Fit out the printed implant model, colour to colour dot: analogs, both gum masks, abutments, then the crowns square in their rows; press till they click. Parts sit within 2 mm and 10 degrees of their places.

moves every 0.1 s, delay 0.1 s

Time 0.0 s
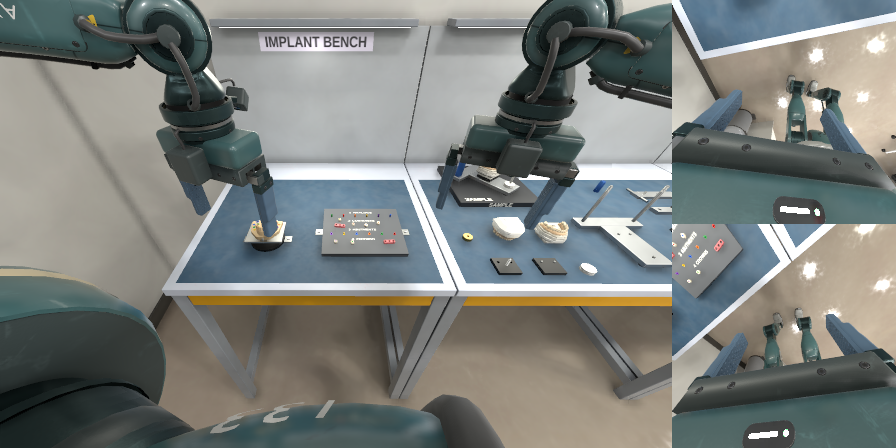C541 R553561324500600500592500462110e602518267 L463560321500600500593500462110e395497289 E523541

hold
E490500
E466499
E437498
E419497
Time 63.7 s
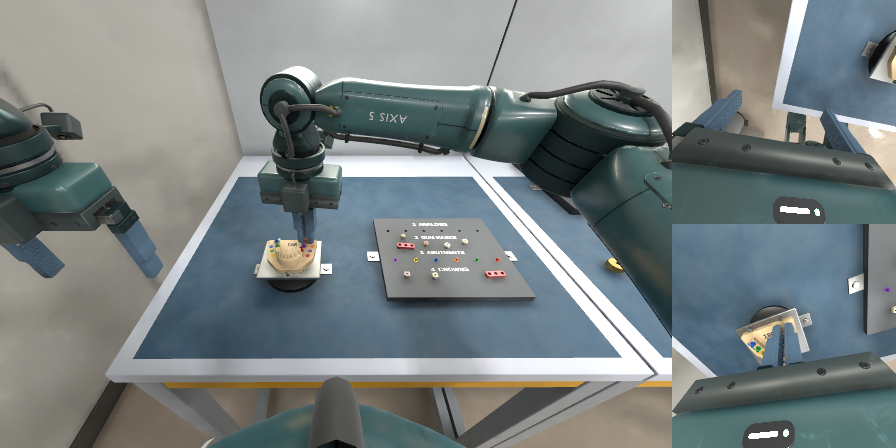C540 R486576328499600499599501487004e560526309 L430560299500600500600500501110e380497244 E500540

hold
hold
R500500500
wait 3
R500500500500500500515
hold
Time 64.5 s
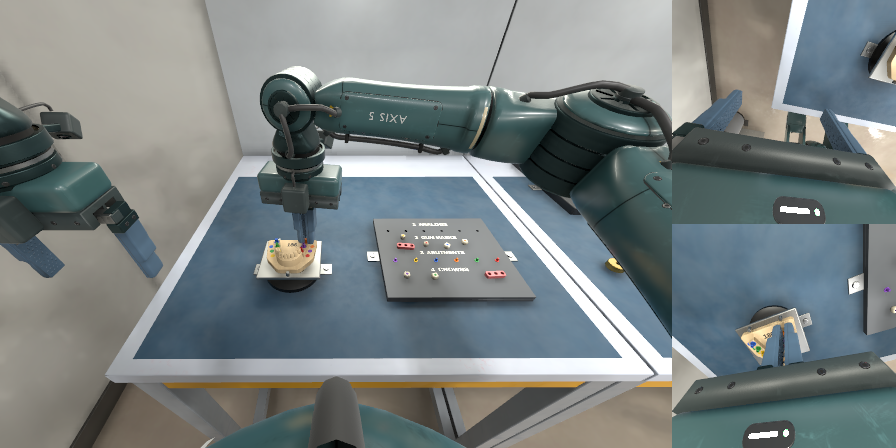C540 R486576328499600499599501487005e560526309 L430561299500600500600500501110e380497244 E500540

hold
hold
hold
hold
R500493500
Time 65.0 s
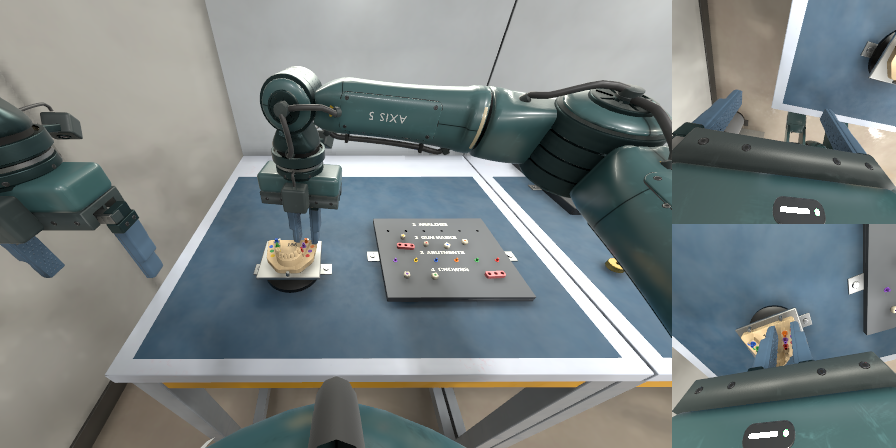C540 R486576328499600499599501487019e560526309 L430561299500600500600500501110e380497244 E500540

R501486500
R507482499499502500500
R516483498499505500500
R532487496500512500500
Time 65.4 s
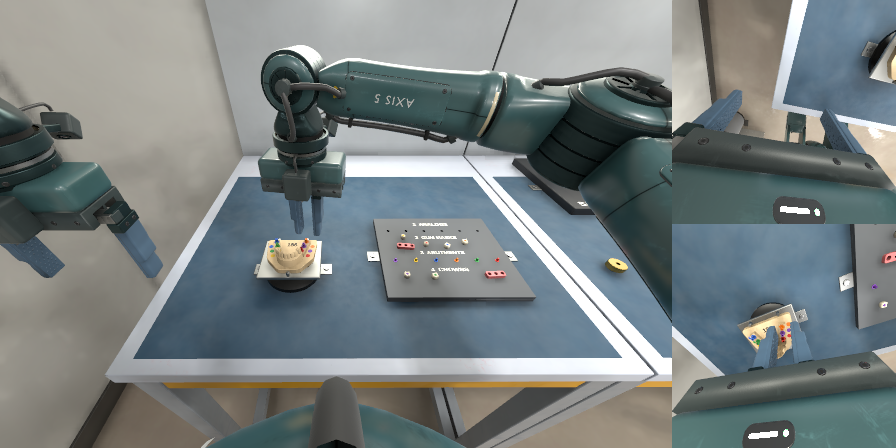C540 R490569327499600498599500483019e562523308 L430561299500600500600500501110e380497244 E500540

R546493493500518500500
R554499492500523500500
R554503492500526500500
R553505492499529499500
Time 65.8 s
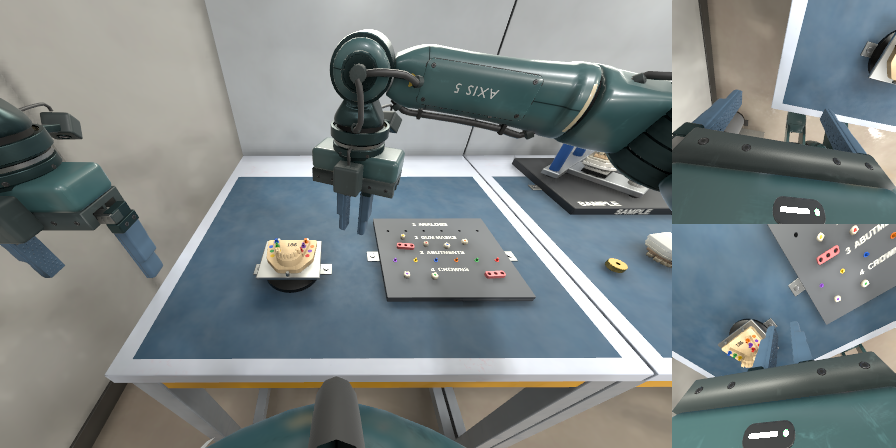C540 R511568324498600499588501453019e584523304 L430561299500600500600500501110e380497244 E500540

R554507492499531499500e548502477
R554509492499531499500e547503473
R553509492500531499500e544504470
R553509492500531499500
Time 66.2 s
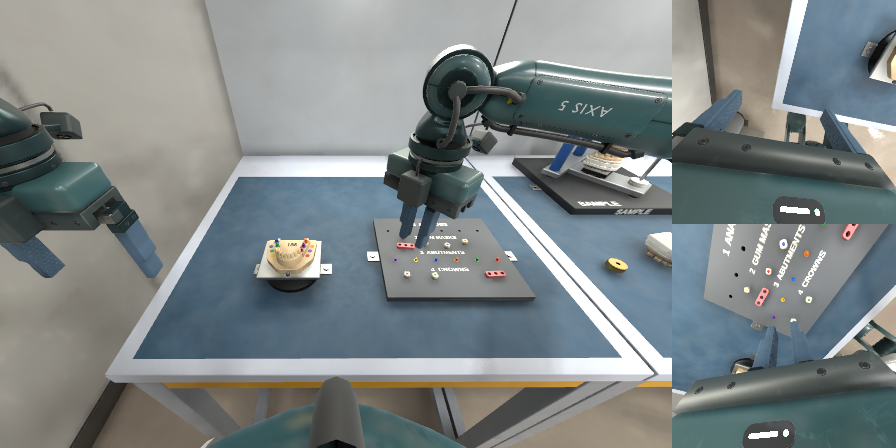C540 R535571321499600499557500418019e604524292 L430560299500600500600500501110e380497244 E500540

R553509492500529500500
R552509492500527500500
R549509493499525499500
R538510494499520499500
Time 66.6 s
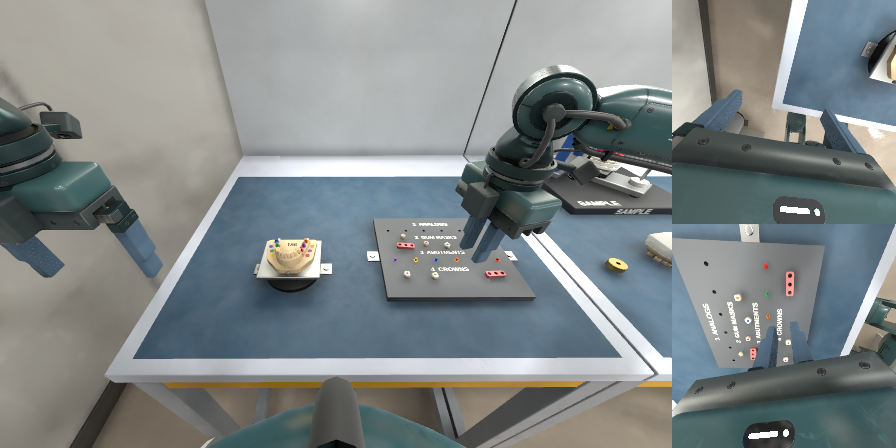C540 R557575318498600500518500402019e620530276 L430560299500600500600500501110e380497244 E500540

R525511496500514499500
R513511498500507499500
R506511500
R502509500
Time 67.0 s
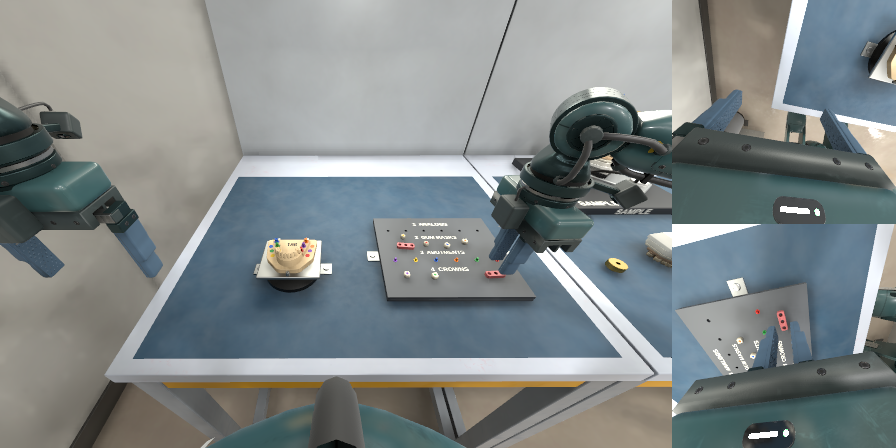C540 R565580317499600500505500400019e624533271 L430560299500600500600500501110e380497244 E500540

R500506500
R500503500
hold
hold
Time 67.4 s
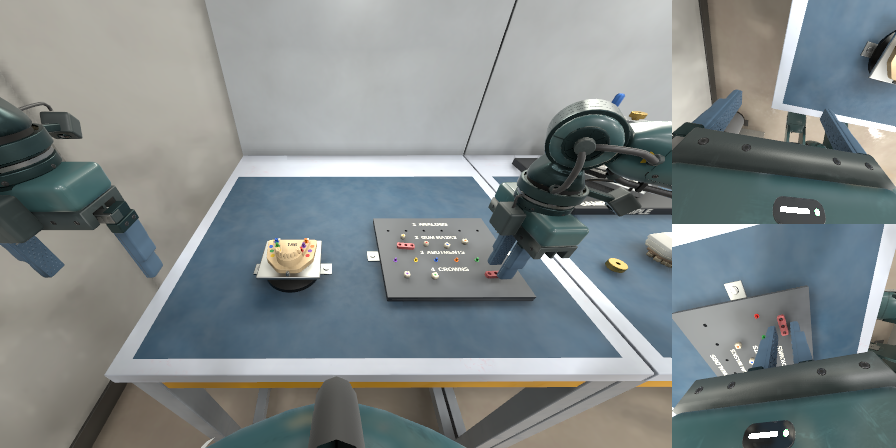C540 R565582317499600499505499400019e624533271 L430560299500600500600500501110e380497244 E500540

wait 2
R499503501
R499507501
R500508501
R500507500
R500505500
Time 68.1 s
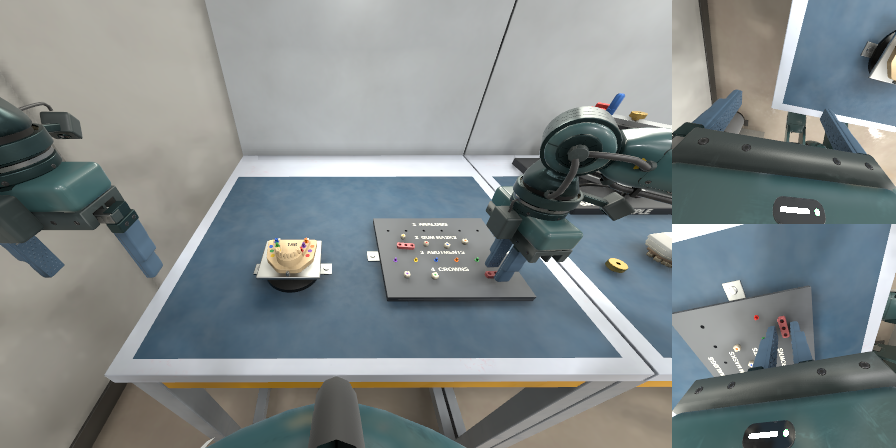C540 R565584317499600499505500400019e624534271 L430560299500600500600500501110e380497244 E500540

R500503500
hold
hold
R500500500500500500481
